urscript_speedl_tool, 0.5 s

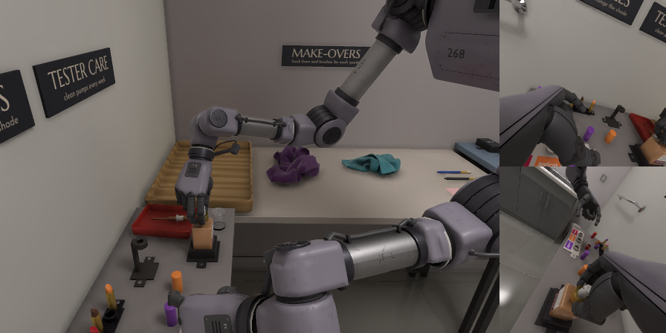R -112 458 674, 1 100 1, -19 1 -98, 23, tips 15 27 124, 22 66 125, 5 64 125, -11 40 64, -27 38 57. L -74 429 393, -22 57 79, 96 0 26, 46, tips 15 -4 124, 24 -88 126, 5 -43 74, -11 -40 66, -27 -38 59. Base. Camera 574, 1 43 90, 100 -2 0

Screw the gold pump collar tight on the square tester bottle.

speedl(in_tool([-0.002, -0.001, 0.002, 0.00, -0.01, 1.97]), a=5) # right
rq_move(233) # right
set_thumb([0.000, 0.000, 0.000]) # right
set_index([0.000, 0.000, 0.000]) # right
set_middle([0.000, 0.000, 0.000]) # right
set_ring([0.000, 0.000, -0.007]) # right
set_little([0.000, 0.000, -0.004]) # right
speedl(in_tool([0.000, 0.000, 0.000, 0.00, 0.00, 0.00]), a=5) # left
rq_move(131) # left
set_thumb([0.000, 0.000, 0.000]) # left
set_index([0.000, 0.000, 0.000]) # left
set_middle([0.000, 0.000, 0.000]) # left
set_ring([0.000, 0.000, 0.000]) # left
set_little([0.000, 0.000, 0.000]) # left
set_base([0.000, 0.000, 0.000])
